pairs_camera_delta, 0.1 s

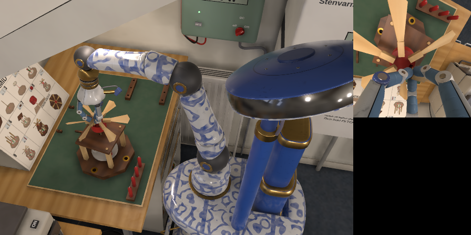R -291 3 1305, -4 75 66, -38 60 -70, 6, tips 0 -7 145, 9 5 146, -13 8 145. Base. Camera 2062, 0 -64 -77

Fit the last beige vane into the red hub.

position x=+1 y=-1 z=+4 rotation rx=-3.8 ry=-1.1 rz=+1.0 grip=-5 thumb thumb_x=+1 thumb_y=+0 thumb_z=+0 index index_x=-13 index_y=+0 index_z=-6 middle middle_x=+12 middle_y=-3 middle_z=-6 | base forward=+0 left=+0 turn_left=+0.0
